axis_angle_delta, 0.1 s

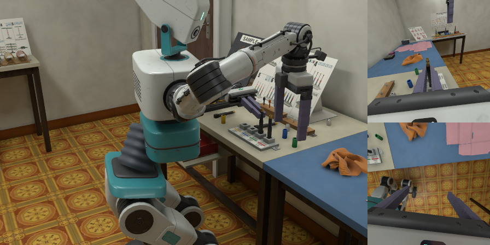R 306 -404 242, 0 0 -100, 0 -100 0, 128. L 410 17 108, 21 -94 -26, -98 -22 0, 12. Base. Camera -241 -1393 718, 22 90 -39, 97 -24 -2

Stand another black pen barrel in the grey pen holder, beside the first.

right position: 0.0 0.0 0.0
left position: -0.1 0.1 -0.1; rotation: 0.14 -0.17 0.97 1.6; gripper: 0.0
base: 0.0 0.0 0.0
